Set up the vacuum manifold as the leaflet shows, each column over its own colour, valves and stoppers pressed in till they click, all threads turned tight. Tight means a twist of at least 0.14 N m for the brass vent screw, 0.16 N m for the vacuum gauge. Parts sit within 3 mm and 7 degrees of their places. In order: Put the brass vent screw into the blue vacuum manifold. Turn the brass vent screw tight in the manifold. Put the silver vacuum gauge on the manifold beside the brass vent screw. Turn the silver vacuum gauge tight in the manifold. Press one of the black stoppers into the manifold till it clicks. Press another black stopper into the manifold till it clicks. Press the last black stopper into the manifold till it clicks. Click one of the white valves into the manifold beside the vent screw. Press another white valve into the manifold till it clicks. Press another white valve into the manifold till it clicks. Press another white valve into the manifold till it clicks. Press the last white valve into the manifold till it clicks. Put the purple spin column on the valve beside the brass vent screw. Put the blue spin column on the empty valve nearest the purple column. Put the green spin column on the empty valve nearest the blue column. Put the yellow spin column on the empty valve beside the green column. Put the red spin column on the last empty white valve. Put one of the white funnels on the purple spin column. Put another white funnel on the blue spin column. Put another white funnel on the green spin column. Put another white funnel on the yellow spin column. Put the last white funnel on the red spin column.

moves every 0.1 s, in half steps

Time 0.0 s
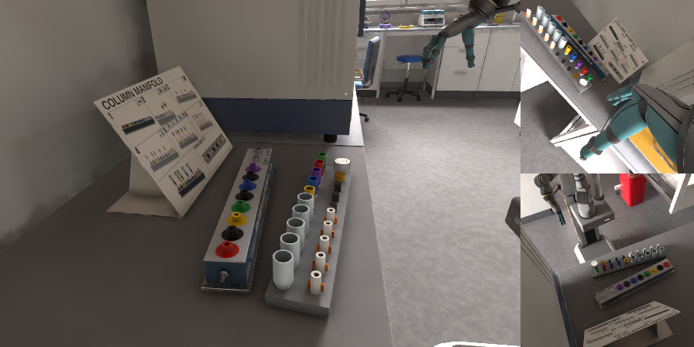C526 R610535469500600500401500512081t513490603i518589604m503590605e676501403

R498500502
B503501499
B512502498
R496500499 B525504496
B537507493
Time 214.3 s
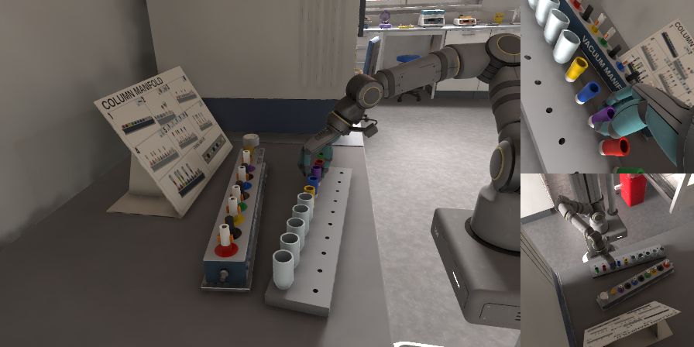C526 R529591439500600500401500488014t512526605i521552606m505552605e631531455

R467446508500496500500e474508511
R439436516500490500500
R416432523500488500500
R400430527500484500500
R389430528500484502500t502512497i498492498m500495499
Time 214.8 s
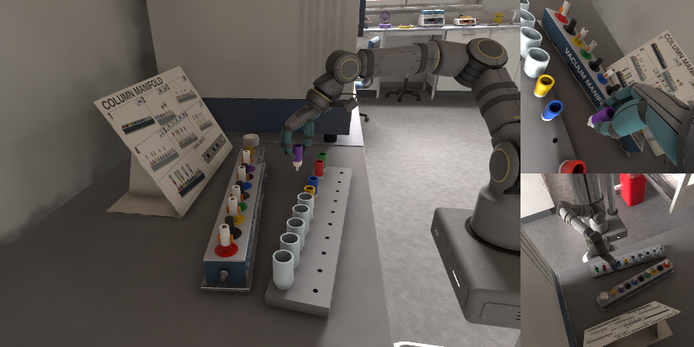C526 R515577443501600500402501481014t512526605i521552606m505552605e618534458

R387434529500484502500t502514496
R387442531500484502500m500495498
R395456530502484500500
R408472526502486500500i498491497
R435492518502490500500
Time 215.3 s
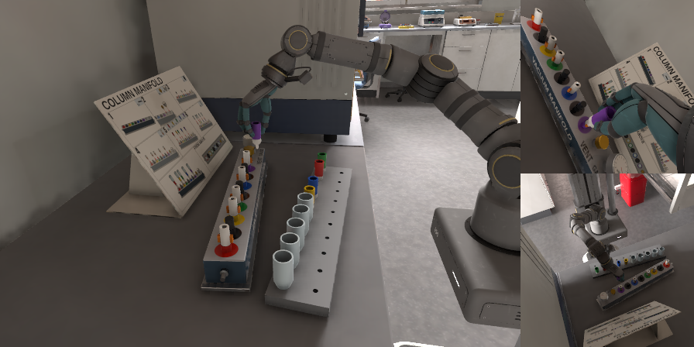C526 R492565449501600500405501469014t512526605i521552606m506552605e590541451

R460508511
hold
R494506503
hold
hold
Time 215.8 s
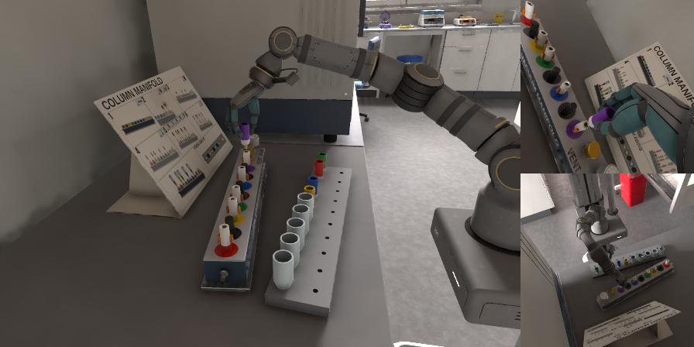C526 R487566450501600500406501467014t512526605i520552606m506552605e583543448

hold
hold
hold
R500498500
R502496500
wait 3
R500504500498500502500
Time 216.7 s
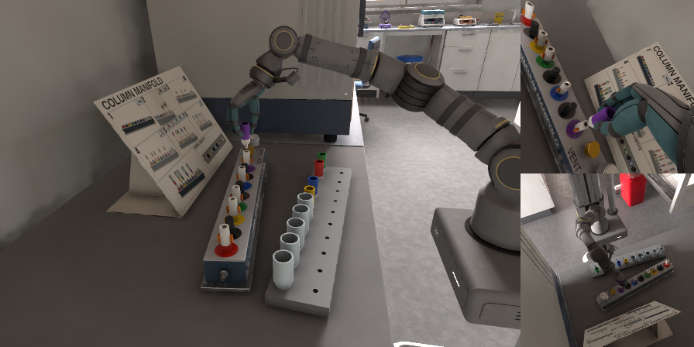C526 R487566450500600500406501467014t512526605i520552606m506552605e584543448

R500508500496500501500
R500512500
R500514500t503514496
R500518500498500500500
R500518502
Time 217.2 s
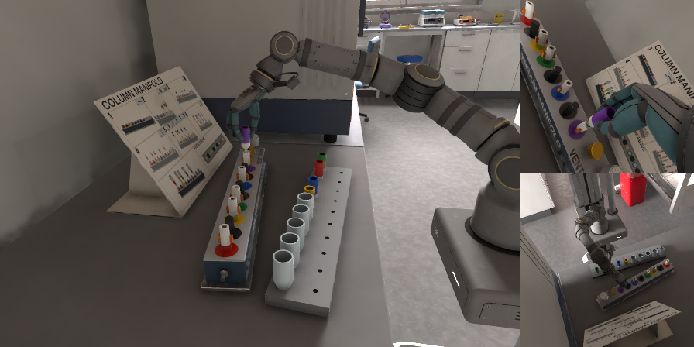C526 R487569450500600498406499467014t513526605i520552606m506552605e585544449

R500516502
R500512500
hold
hold
hold
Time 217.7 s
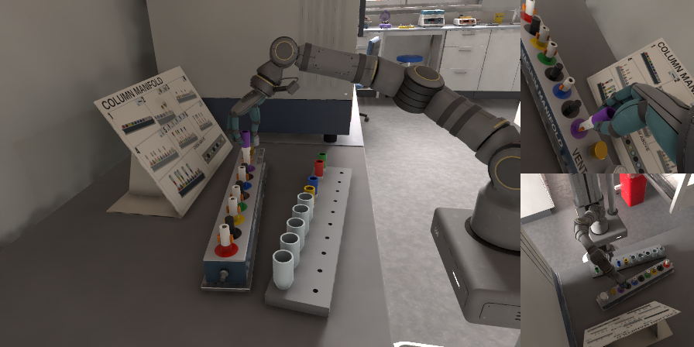C526 R487571450500600498406499467014t513526605i520552606m506552605e585545450

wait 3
R500502500
hold
hold
Rt502511497i499493498m500497499
Rt501504499i499498499m500499499
Rt500499500i500501500m500501500
R500498500t500499500i500501500m500501500
R500486500t500498500i500502500m500502500
R502470500t500498500i500502500m500503500
R509448495t500494500i500506500m500506500
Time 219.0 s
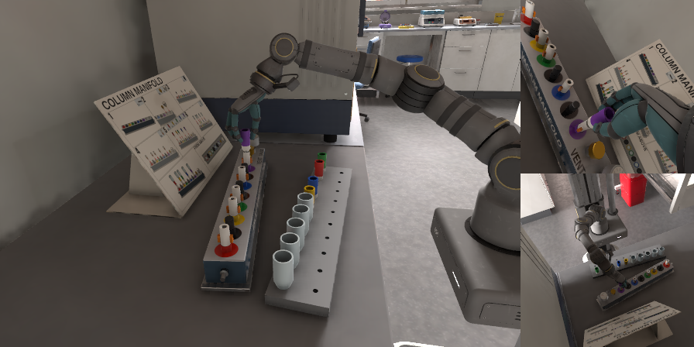C526 R487569450500600498406499467019t512523605i521555606m506554605e585545450

R520434489500502500500t500490499i500510499m500511500
R542440475502508500500t500488499i500513499m500513500
R564462462502512500500m500509500
R583496453502514500500e608456539
R594526446500514500500e617462534
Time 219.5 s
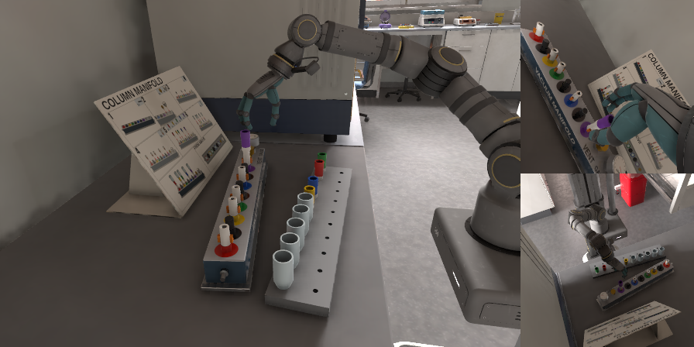C526 R499560443499600499404499473045t512511604i521569605m506568605e596536452

R596550444500516498500e616468522
R594564444500516498500i499500500
R588572447500514498500
R581574452500512498500
R570570459500510498500
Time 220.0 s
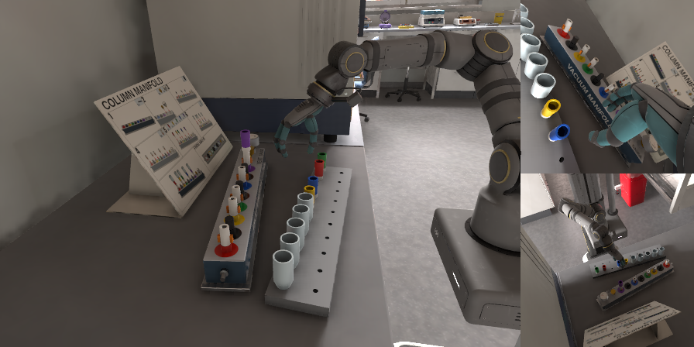C526 R517573433499600500401500484046t512510604i520569605m506568605e619529454

R557562467500508498500
R537548477498506500500
R522534487
hold
R504508499
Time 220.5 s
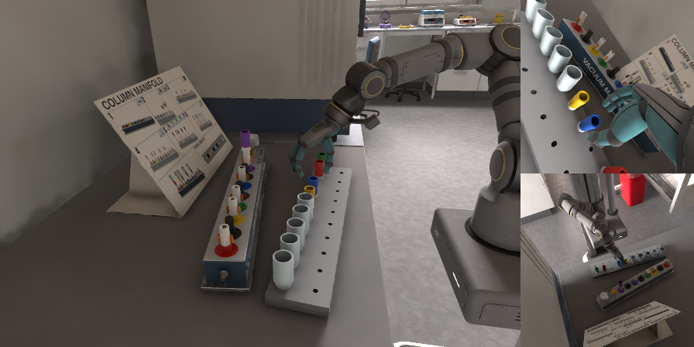C526 R525583428500600500401500488046t512510604i520569605m506568605e627526451

R500502500
hold
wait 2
R498514500t500503500i500497500m500498500
R498530500t500506500i500495500m500495500e494502503
R498542500e490502503
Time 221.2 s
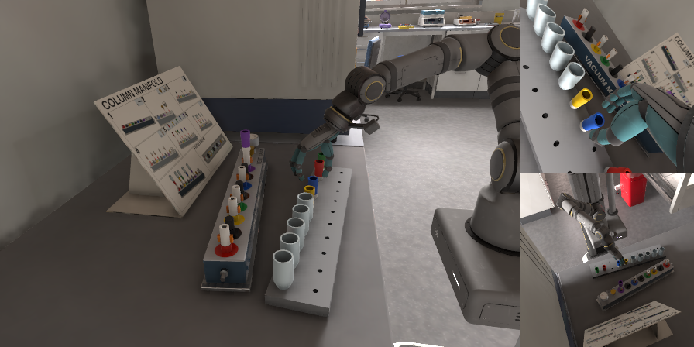C526 R525586428500600500401500488040t512513604i520566605m506565605e626526451

R500544502i500496500m500495500e490500503
R500536502t500504500i500496500m500495500e492500501
R500526500i500496500m500495500e494500499
Rt500503500i500496500m500495500e496500499
R500506500t500503500i500496500m500496500
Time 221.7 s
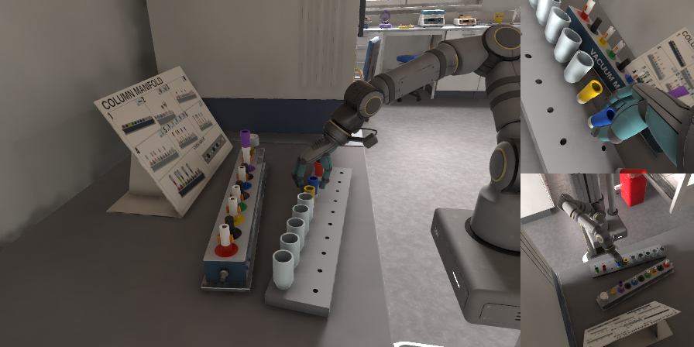C526 R525592428500600500401500488028t512518604i520560605m506558605e625527452

Rt500503500i500496500m500496500
Rt500504500i500496500m500495500
Ri500496500
Rt500504500i500496500m500495500
Rt500504500i500496500m500495500
